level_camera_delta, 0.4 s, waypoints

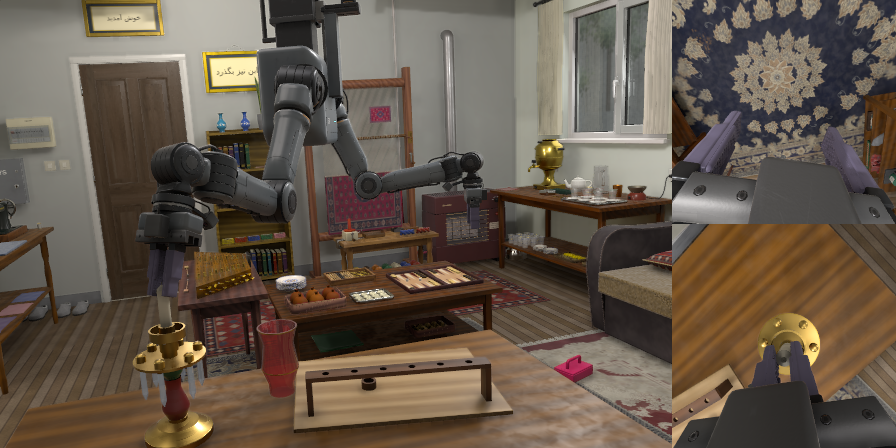R -295 235 844, -12 93 -36, -95 0 32, 17. L 452 345 1842, 0 100 0, -13 0 -99, 94. Base. Camera 1340, -1 17 99, 100 6 0

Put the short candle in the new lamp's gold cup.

R500520504500500500494 L500499501 B500500500
